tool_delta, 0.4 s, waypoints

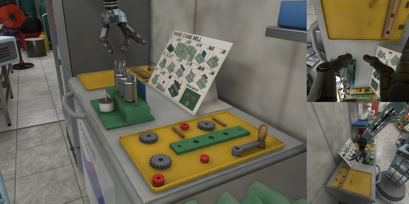R -171 229 1181, 7 100 1, 90 -7 42, 31, tips 0 -29 176, 30 124 158, 0 26 178, -30 125 157. Base. Camera 1286, 0 39 92, 100 0 0

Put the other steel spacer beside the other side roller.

R640550520498502498499t500499500i500501499m500500500r500500500 B500500500
